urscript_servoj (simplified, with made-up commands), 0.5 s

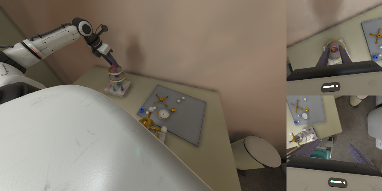R joints 157 38 -115 101 -37 102 -123, 325 -181 474, 0 0 -100, 0 -100 0, 128. L joints 110 104 -101 100 84 -74 5, 403 607 215, 43 7 -90, 16 -99 0, 40. Torso joints 357. Base. Head 45 49. Camera 126 55 563, 47 46 -75, 70 -71 0
right: servoj([2.7442, 0.6628, -2.0025, 1.7585, -0.6465, 1.7833, -2.1495])
right: rq_move(0)
left: servoj([1.9217, 1.8181, -1.7554, 1.7433, 1.4694, -1.2868, 0.0953])
left: rq_move(175)
set_torso([0.357])
set_base([0.000, 0.000, 0.0000])
set_head([0.7795, 0.8508])

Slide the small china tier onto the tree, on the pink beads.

left: servoj([1.9300, 1.8620, -1.6759, 1.8267, 1.4767, -1.3988, 0.1273])
set_base([0.000, 0.000, -0.0002])
